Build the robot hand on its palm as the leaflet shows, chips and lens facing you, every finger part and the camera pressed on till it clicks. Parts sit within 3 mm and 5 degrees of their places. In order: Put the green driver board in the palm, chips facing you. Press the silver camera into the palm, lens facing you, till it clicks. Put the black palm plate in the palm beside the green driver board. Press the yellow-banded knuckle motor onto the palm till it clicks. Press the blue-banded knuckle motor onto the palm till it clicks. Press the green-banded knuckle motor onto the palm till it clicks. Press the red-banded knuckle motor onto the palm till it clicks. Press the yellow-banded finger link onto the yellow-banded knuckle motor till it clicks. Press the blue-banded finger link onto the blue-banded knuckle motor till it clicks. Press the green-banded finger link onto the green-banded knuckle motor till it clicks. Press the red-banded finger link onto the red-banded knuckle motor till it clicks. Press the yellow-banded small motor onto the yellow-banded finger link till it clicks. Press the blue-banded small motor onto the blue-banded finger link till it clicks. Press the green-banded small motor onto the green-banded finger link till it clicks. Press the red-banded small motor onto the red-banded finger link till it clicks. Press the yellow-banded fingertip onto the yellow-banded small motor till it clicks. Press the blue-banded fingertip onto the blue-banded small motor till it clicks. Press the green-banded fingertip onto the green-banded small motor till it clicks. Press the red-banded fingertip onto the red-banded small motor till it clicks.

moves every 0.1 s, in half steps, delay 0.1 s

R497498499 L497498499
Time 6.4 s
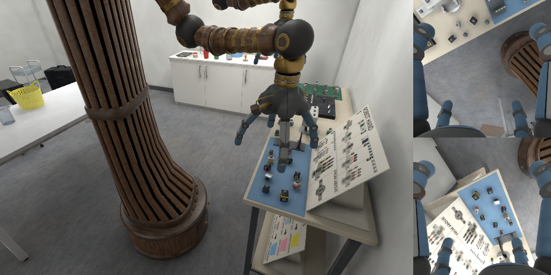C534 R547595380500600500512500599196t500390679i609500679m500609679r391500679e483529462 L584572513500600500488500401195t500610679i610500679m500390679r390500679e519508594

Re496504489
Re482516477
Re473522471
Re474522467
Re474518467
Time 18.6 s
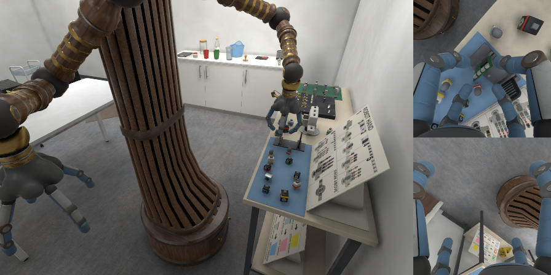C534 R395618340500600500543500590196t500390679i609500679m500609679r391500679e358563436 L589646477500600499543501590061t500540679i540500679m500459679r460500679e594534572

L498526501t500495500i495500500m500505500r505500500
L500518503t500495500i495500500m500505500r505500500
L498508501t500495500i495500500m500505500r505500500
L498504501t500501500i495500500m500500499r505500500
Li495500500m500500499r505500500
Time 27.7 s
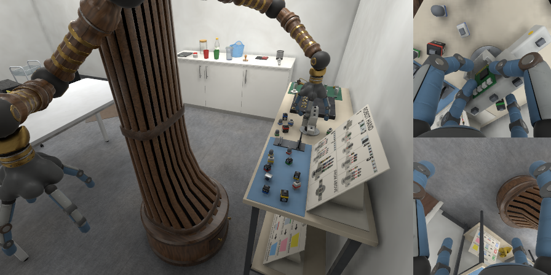C534 R395617340500600500543500590196t500390679i609500679m500609679r391500679e358563436 L631642506503600499542499591034t500531674i533500678m504477672r409500686e591520589

Lt500504499m496497500r497500499
Lt500505500r497500499
Lt500505500m496497500r497500499
Lt500507502r497500499
Lt500509502r497500498
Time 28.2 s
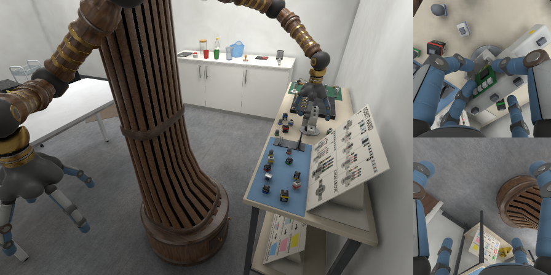C534 R395617340500600500543500590196t500390679i609500679m500609679r391500679e358563436 L631642506502600499543500590041t500537673i533500678m504476671r404500685e591521589

Lt500510503m496497499r497500498
Lt500509503m496497500r495500499
Lt500505503m496497500r493500498
Lt500499501m496497499r494500498
Lt500504501m498497500
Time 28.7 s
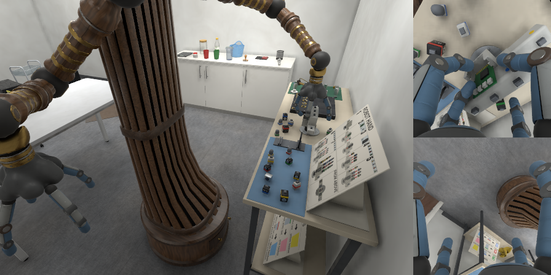C534 R395617340500600500543500590196t500390679i609500679m500609679r391500679e358563436 L631642506503600499543500591054t500548678i533500678m503474670r397500683e591521589

Lt500507500m498497499r496500498
Li501500501m497497500r495500498
Lt500506500m496497500r495500498
Lt500503500m496497500r495500498
Lt500499500r495500498
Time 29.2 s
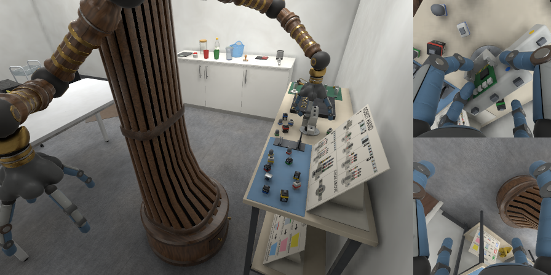C534 R395617340500600500543500590196t500390679i609500679m500609679r391500679e358563436 L631642506502600499542500591062t500554678i534500679m504472669r391500680e591521589

Lt500495500m496497500r496500498
Lt500493500r496500498
Lt500493500m496497500r496500498
Lt500494499m496497499r496500498
Lt500497499r496500498
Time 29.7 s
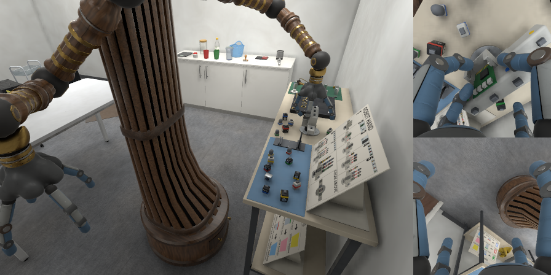C534 R395617340500600500543500590196t500390679i609500679m500609679r391500679e358563436 L631642506502600499542500591061t500548678i534500679m502467668r385500677e591521589

Lt500500499m498497500r496500498
Lt500504499m500496500r496500497
Lt500505499m499497499
Lt500508501m499496500r496500498
Lt500508502m498494502r493500496
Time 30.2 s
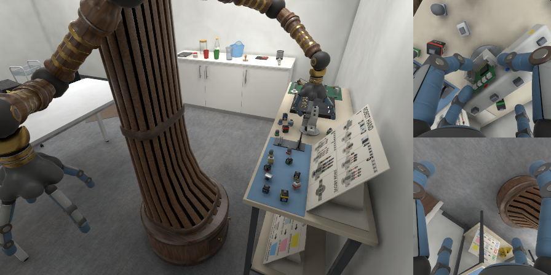C534 R395617340500600500543500590196t500390679i609500679m500609679r391500679e358563436 L631642506502600499542500591066t500550676i534500679m501464667r380500674e591521589

Lt500504503
Lt500499502m497494502r495500497
Lt500496502m497494502r495500497
Lt500494500m497494502r495500497
hold
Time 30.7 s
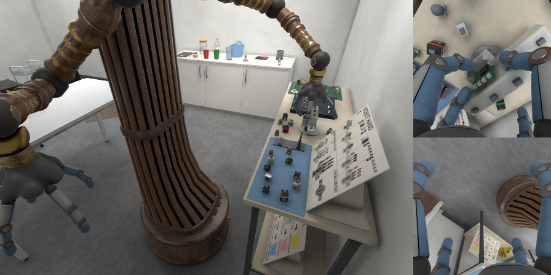C534 R395617340500600500543500590196t500390679i609500679m500609679r391500679e358563436 L632642506503600499542499591076t500552680i534500679m500457670r371500669e591520589

L500498497
hold
hold
L500486497t500501497m501490500r492500493
L500472497t500502496
L500458497t500503496m501490500
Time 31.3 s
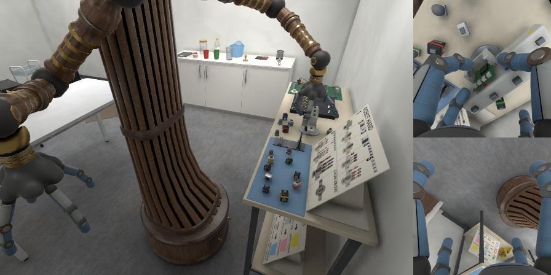C534 R395617340500600500543500590196t500390679i609500679m500609679r391500679e358563436 L631640506503600499543500591080t500550677i534500679m501450671r365500665e591520589

L500452500m500490500
L500452500t500501501m499493500e505466506
L500460503t500498504m499500500r498500499
L498476501t500499504m499506503
hold
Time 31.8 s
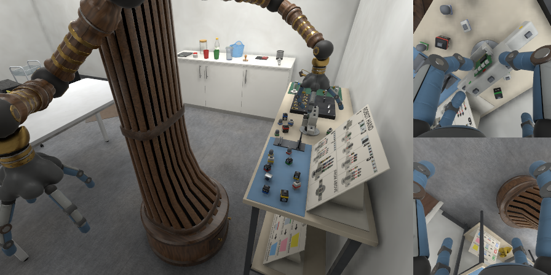C534 R395617340500600500543500590196t500390679i609500679m500609679r391500679e358563436 L632629506503600499543500590091t500551678i534500679m500441671r361500661e592513591

Lm500507503
Lt500501500i501500500m500507503
L498494501t500496500i499500500m500496505r534500518
L497480500t500490500m500500504r540500518
L492466493t500488500m500506503r537500514
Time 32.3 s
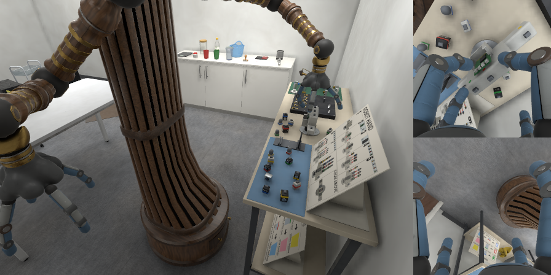C534 R395617340500600500543500590196t500390679i609500679m500609679r391500679e358563436 L632628506503600499543500590084t500549679i534500679m500446677r376500671e592512592

L478456474501502502500t500488500m500510501r521500504
L461456452501504504500t500495500m500512500r515500501
L447466430502506506500t500495500m500513500r513500500e526486458
L437482417503506508500t500496500m500512500r512500500e532494440
L432492411503506508500m500505500r512500500e532508430
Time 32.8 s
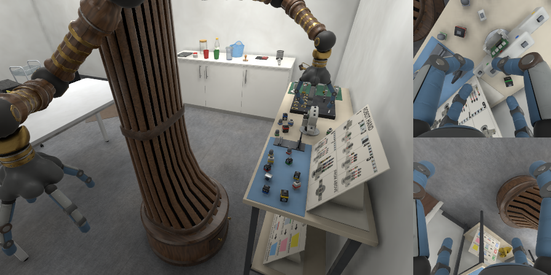C534 R395617340500600500543500590196t500390679i609500679m500609679r391500679e358563436 L622618494500600500546500589056t500536679i533500679m500460679r412500679e595508587

L431498412502506509500m500505500r513500500e528518428
L432504414502508509500r513500500e524524426
L432508414502508509500r512500500e522526420
L432510414502506509500r512500500e520526417
L433512415500506507500r512500500e516526415
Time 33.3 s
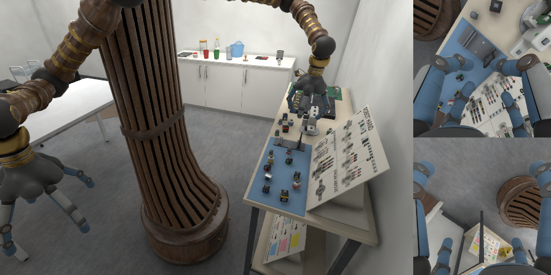C534 R395617340500600500543500590196t500390679i609500679m500609679r391500679e358562436 L603619469492600503551502586046t500533679i533500679m500467679r431500679e603512567

L433516415500508507500r512500500e510530414
L433518415500508507500r512500500e507530410
L433520415500506507500r512500500e501536412
L434522417500506507500r512500500e495538411
L434526417499506508500r512500500e491534409
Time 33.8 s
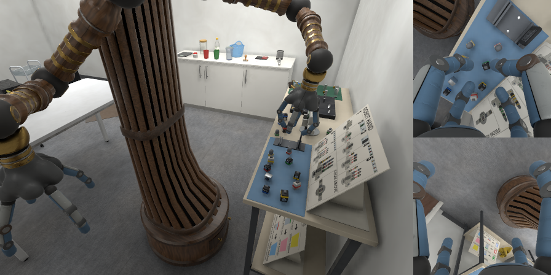C534 R395618339500600500543500590196t500390679i609500679m500609679r391500679e358563436 L585624445485599506556504582046t500533679i533500679m500467679r449500679e605520542

L436528418499506508500r512500500e487532410
L435532421500506507500r512500500e481536412
L437536420499506506500t500497499i496500499m500504498r502500499e475538411
L438542422498506507500t500501500i500501500m500500499r499500500e469540413
L444546429498506507500t500501500m500499500r504500500e465540421
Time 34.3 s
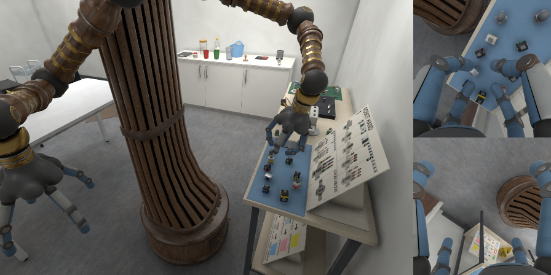C534 R395618339500600500543500590196t500390679i609500679m500609679r391500679e358563436 L567634422478597508561507579043t500532679i532500678m500469678r463500678e601530515

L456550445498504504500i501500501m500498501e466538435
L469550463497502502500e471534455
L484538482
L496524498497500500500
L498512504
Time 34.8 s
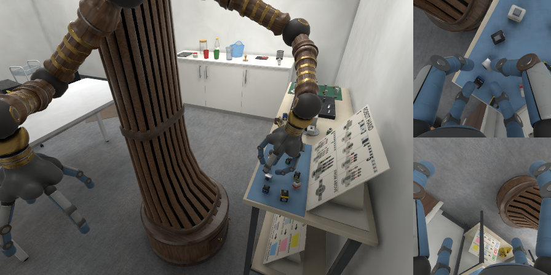C534 R395618339500600500543500590196t500390679i609500679m500609679r391500679e358563436 L558646410474596509563510577047t500533679i533500679m500467679r467500679e592539500

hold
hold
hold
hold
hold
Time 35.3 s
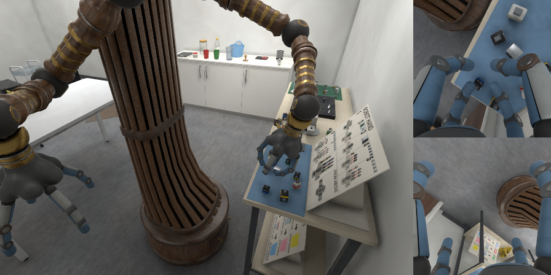C534 R395618339500600500543500590196t500390679i609500679m500609679r391500679e358563436 L558647410474596508563510577047t500533679i533500679m500467679r467500679e592540500

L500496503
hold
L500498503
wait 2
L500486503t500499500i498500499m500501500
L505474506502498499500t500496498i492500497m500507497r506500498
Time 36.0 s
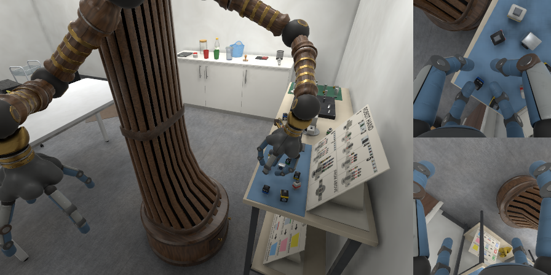C534 R395618339500600500543500590196t500390679i609500679m500609679r391500679e358563436 L558647410474596508563510577047t500533679i533500679m500467679r467500679e592540500

L520478520508492497500t500498500i499500500m500502500r502500500
L538490537512484493500t500496499i494500498m500506498r506500498e513482510
L553500550516478491500t500493497i489500495m500511495r511500495e514482515
L561506554517476490500t500501501i503500501m500498501r498500501e510488517
L553512550516478491500e507494512
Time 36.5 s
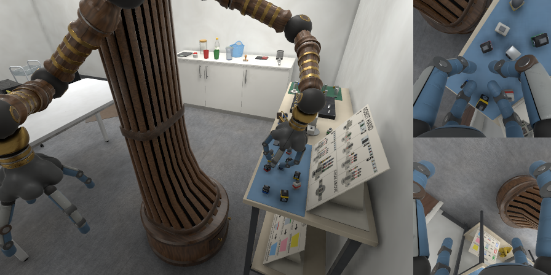C534 R395618339500600500543500590196t500390679i609500679m500609679r391500679e358563436 L566644417478597513554501584033t500528677i525500676m500475676r474500676e595536504

L543514540513482490500
L527514525510490493500
L512514513505496496500
L502508506
hold
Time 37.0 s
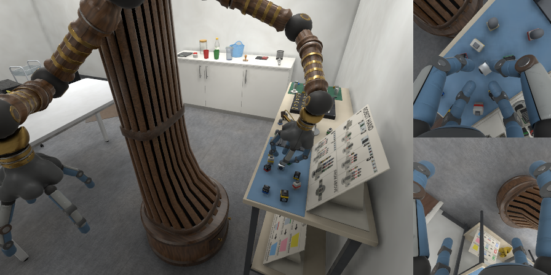C534 R395618339500600500543500590196t500390679i609500679m500609679r391500679e358563436 L576648426482596520542489590042t500531679i531500679m500469679r469500679e596536506

hold
hold
L497516502t500495500i495500500m500505500r505500500
L497534502
L497542502t500494500i495500500m500505500r505500500
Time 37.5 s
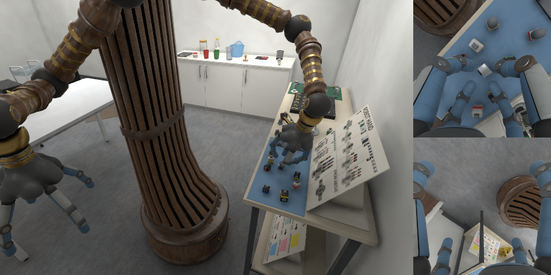C534 R395618340500600500543500590196t500390679i609500679m500609679r391500679e358563436 L576651426482596520542489590038t500528679i529500679m500471679r471500679e596537506

L500540503499500498500t500494500i494500500m500505500r505500500
L500534503t500494500i495500500m500505500r505500500e490514490
L500524503t500494500i494500500m500505500r505500500
L501512502t500494500i494500500m500506500r506500500
L498506501t500495497i491500495m500508496r508500496
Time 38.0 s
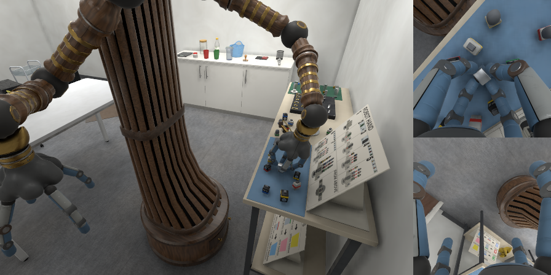C534 R395618339500600500543500590196t500390679i609500679m500609679r391500679e358563436 L576660426482596520542489590023t500520680i524500680m500477680r477500679e592542504

L498504501t500485490i475500484m500524485r522500486
Lt500475483i462500473m499536474r535500475
L500502503t500473481i460499470m499538471r538500472
Li461499471m500537472r537500473
Lt500474482i461499472m500537473
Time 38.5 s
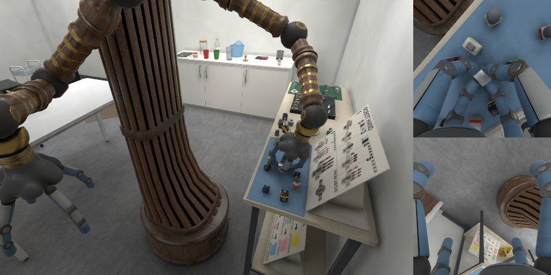C534 R395618339500600500543500590196t500390679i609500679m500609679r391500679e358563436 L576661426483596520542489590019t500519678i521500678m500480678r480500678e592543503

hold
L500498503
L500484503
L503468508500502500500t500476484i464500475m500535475r534499476
L517454522497516500500t500482489i472500482m500527482r527499483
L532448539494530499500m500527483e531456537
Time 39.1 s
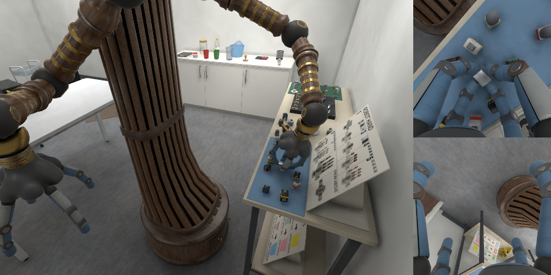C534 R395618339500600500543500590196t500390679i609500679m500609679r391500679e358563436 L576657427483596520542489590019t500518678i521500678m500480678r480500678e593541505

L543448553494540499500t500481488i470500481m500529481r528499482e533448547
L553450563496548501500t500478486i466500477m500533477r532499478e532448556
L557452565496552501500t500475484i463500474m500536474r535499475e529450558
L558456567496552501500t500474483i462500472m500538472r537499473e525450556
L558460567497552500500e521448554
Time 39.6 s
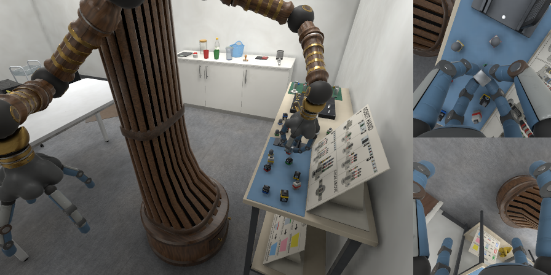C534 R395618340500600500543500590196t500390679i609500679m500609679r391500679e358563436 L589644441492598519574493567019t500518678i521500678m500479678r480500678e602527520

L558462567499554498500e518448554
L558464567500554500500e515446554
L556466568502552499500
L559468568503552498500
L559470568504554499500
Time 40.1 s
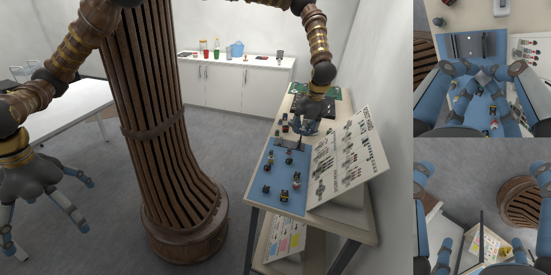C534 R395618339500600500543500590196t500390679i609500679m500609679r391500679e358563436 L604635457501598519596494526019t500518678i521500678m500479678r480500678e607513536

L558474569506554501500e503452548
L556478568504554499500e501452544
L553488560506548498500e499462536
L542498549506538498500e499474526
L524510532504524499500e499490516
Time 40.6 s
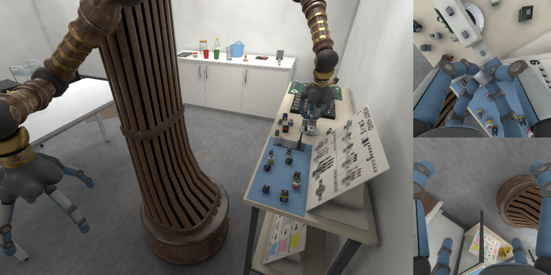C534 R395617340500600500543500590196t500390679i609500679m500609679r391500679e358562436 L623628477513597519595493471019t500518678i521500678m500479678r480500678e608500549

L512516516502510499500e499502506
L504512505e498510501
L498504501500500500500t500479487i468500479m501532479r531499480e500502500
Lt500482490i472500483m501528483r527498484e500500497
Lm501528482r527498483
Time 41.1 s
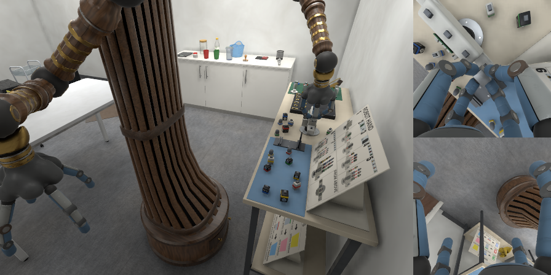C534 R395617340500600500543500590196t500390679i609500679m500609679r391500679e358563436 L626631481516597519591493460019t500518678i521500678m500479678r480500678e608500551

hold
hold
hold
Lt500482489i507500500r493500500
L498498501500502500500
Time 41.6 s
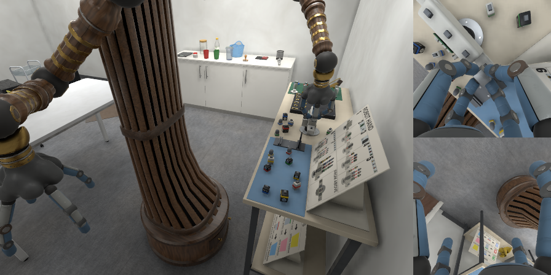C534 R395618340500600500543500590196t500390679i609500679m500609679r391500679e358562436 L626631481516597519591493460020t500519678i521500678m500479678r479500678e608500551

Li516500506r493500500
Li516500505r493500499
Li517500505r492500500
Li517500504m500528482r494500501
Li517500503r497500501
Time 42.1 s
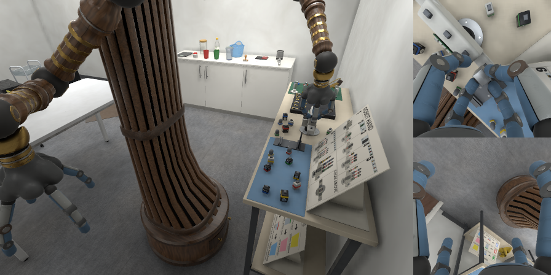C534 R395618340500600500543500590196t500390679i609500679m500609679r391500679e358562436 L626631481516597519591493459020t500519678i542500684m501479678r469500677e608500551

Li518500502
Li518500501
Li518500500
Li518500500
hold
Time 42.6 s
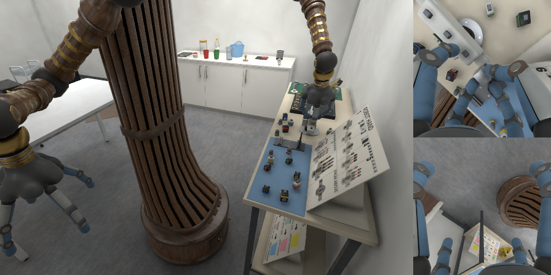C534 R395618340500600500543500590196t500390679i609500679m500609679r391500679e358562436 L626631481516597519591493459020t500518678i569500687m500479678r467500678e608500551

Li507500497
Li518500497
Li518500497
Li518500497
Li518500495
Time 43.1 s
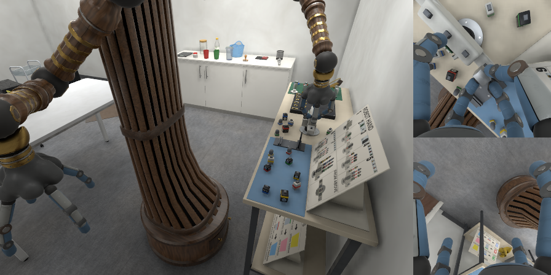C534 R395618340500600500543500590196t500390679i609500679m500609679r391500679e358562436 L626631481516597519591493459020t500518678i593500684m500479678r467500678e608500551

Li517500494
Li517500494
Li517500493
Li515500493
Li512500493
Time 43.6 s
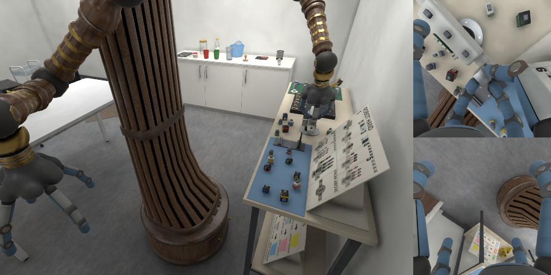C534 R395618340500600500543500590196t500390679i609500679m500609679r391500679e358562436 L626631481516597519591493459020t500518678i616500676m500479678r467500678e608500551

hold
hold
Li509500493
Li511500492
Li511500492
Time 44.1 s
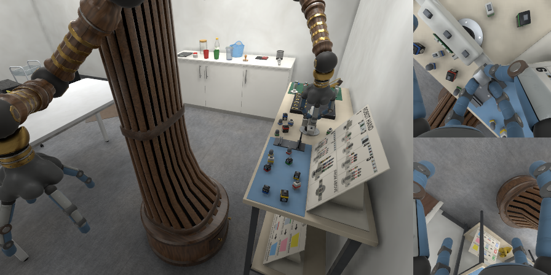C534 R395618340500600500543500590196t500390679i609500679m500609679r391500679e358562436 L626631481516597519591493459020t500518678i631500667m500479678r467500678e608500551

hold
hold
hold
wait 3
L500516500500498497500
L500532497501496494500
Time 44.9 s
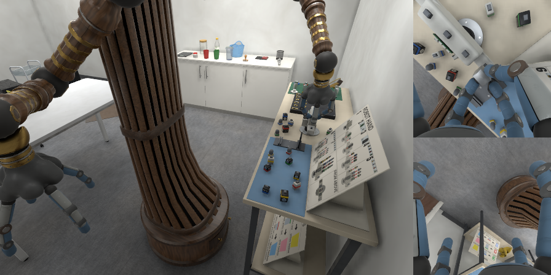C534 R395618340500600500543500590196t500390679i609500679m500609679r391500679e358562436 L626631481516597519591493459020t500518678i640500661m500479678r467500678e608500551

L499538498501496494500
L498536501
L497528502
L498520501
L498516501
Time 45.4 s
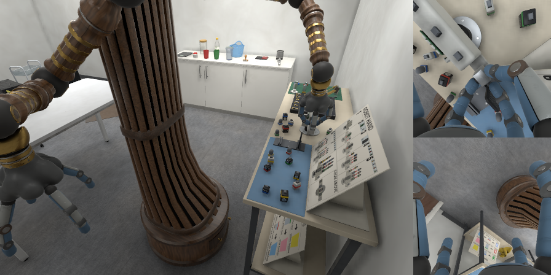C534 R395618339500600500543500590196t500390679i609500679m500609679r391500679e358562436 L627640480518596520592491461020t500518678i640500661m500479678r467500678e607507547

L498518501
L498518501
L498520501
L498520501
L500512500e496520505
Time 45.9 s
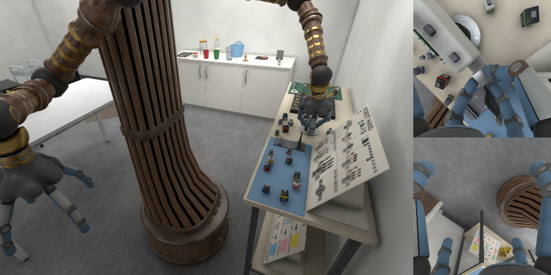C534 R395618340500600500543500590196t500390679i609500679m500609679r391500679e358562436 L626643480519596520592490461019t500519678i640500661m503480677r467500678e607510547

L501500502e494522519
L500490503e496512521
L500488503
L500490500
hold
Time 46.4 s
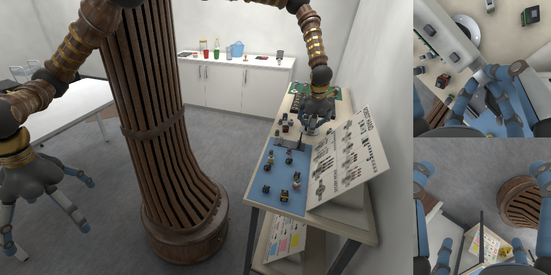C534 R395617340500600500543500590196t500390679i609500679m500609679r391500679e358563436 L626643481518596520592491461020t500519678i640500661m502480677r467500678e606513550

L500490500
Lt500500497m499504496
Lt500510498m500493500
hold
Lt500511499m501493500
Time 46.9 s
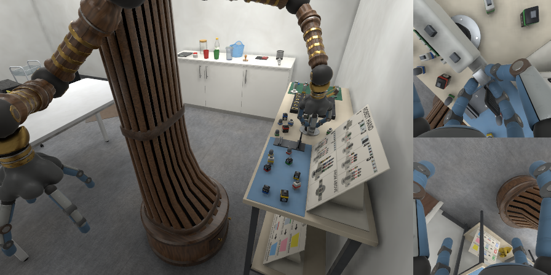C534 R395617340500600500543500590196t500390679i609500679m500609679r391500679e358563436 L627642480518596520592491461025t500522676i640500661m502477677r467500678e606513550

Lt500508502m500493500
Lm499491501r499500501
Lt500502503
Lm498496501
Lt500500501r499500500
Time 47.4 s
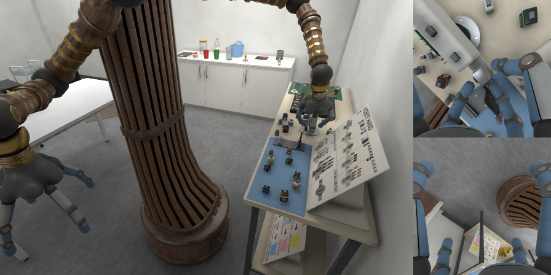C534 R395618340500600500543500590196t500390679i609500679m500609679r391500679e358563436 L627642480518596520592490461049t500535678i640500661m502466678r466500679e606512550

Lm499500501
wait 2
L498488501
L498476501
L498466501
L498460501
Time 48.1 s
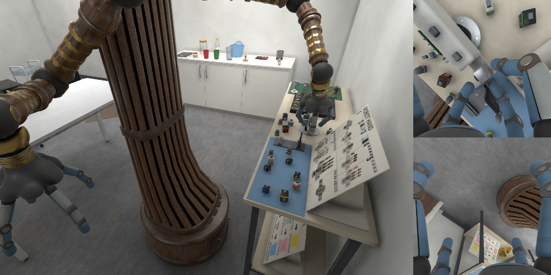C534 R395617340500600500543500590196t500390679i609500679m500609679r391500679e358563436 L627639480519596520592490461050t500534679i640500661m500465679r465500679e606511551

L500460503
L498466501
L500480503
hold
hold
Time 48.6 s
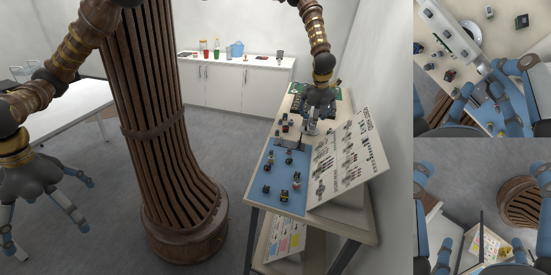C534 R395618340500600500543500590196t500390679i609500679m500609679r391500679e358563436 L627631480519596520592490461050t500534679i640500661m500465679r465500679e607505553

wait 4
L498500501
hold
hold
hold
L498490501t500508500i464500518m500493500r493500500
L496480501500498500500i459500518
L493480498497488500500i464500514r494500500
